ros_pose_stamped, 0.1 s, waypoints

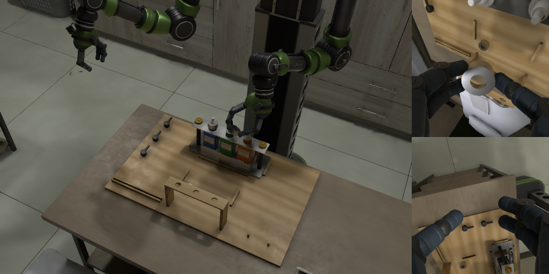R 478 -500 322, -14 1 -99, -99 9 14, 39, tips 0 -28 145, 12 28 147, -12 28 146. L 464 44 240, 43 -43 -79, 3 88 -47, 27, tips 0 22 144, 12 -21 146, -12 -22 146. Base. Camera 1427 415 1298, -61 -31 -73, -46 89 1
right_pose: {position: {x: 0.4783, y: -0.5004, z: 0.3225}, orientation: {x: 0.672, y: -0.737, z: -0.051, w: 0.049}}
right_gripper: {position: 0.0393}
right_thumb: {thumb_x: 0.0000, thumb_y: -0.0283, thumb_z: 0.1450}
right_index: {index_x: 0.0115, index_y: 0.0283, index_z: 0.1470}
right_middle: {middle_x: -0.0115, middle_y: 0.0278, middle_z: 0.1461}
left_pose: {position: {x: 0.4641, y: 0.0440, z: 0.2398}, orientation: {x: -0.040, y: 0.946, z: -0.237, w: 0.218}}
left_gripper: {position: 0.0266}
left_thumb: {thumb_x: 0.0000, thumb_y: 0.0219, thumb_z: 0.1443}
left_index: {index_x: 0.0115, index_y: -0.0215, index_z: 0.1461}
left_middle: {middle_x: -0.0115, middle_y: -0.0221, middle_z: 0.1460}
base: {forward: 0.0000, left: 0.0000, turn_left: 0.000}

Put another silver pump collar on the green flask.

right_pose: {position: {x: 0.4784, y: -0.5010, z: 0.3223}, orientation: {x: 0.676, y: -0.734, z: -0.049, w: 0.046}}
right_gripper: {position: 0.0390}
right_thumb: {thumb_x: 0.0000, thumb_y: -0.0276, thumb_z: 0.1448}
right_index: {index_x: 0.0115, index_y: 0.0282, index_z: 0.1470}
right_middle: {middle_x: -0.0115, middle_y: 0.0279, middle_z: 0.1460}
left_pose: {position: {x: 0.4229, y: 0.0213, z: 0.2358}, orientation: {x: 0.216, y: 0.961, z: -0.124, w: 0.117}}
left_gripper: {position: 0.0118}
left_thumb: {thumb_x: 0.0000, thumb_y: 0.0046, thumb_z: 0.1381}
left_index: {index_x: 0.0115, index_y: -0.0039, index_z: 0.1404}
left_middle: {middle_x: -0.0115, middle_y: -0.0055, middle_z: 0.1401}
base: {forward: -0.0005, left: 0.0001, turn_left: 0.000}
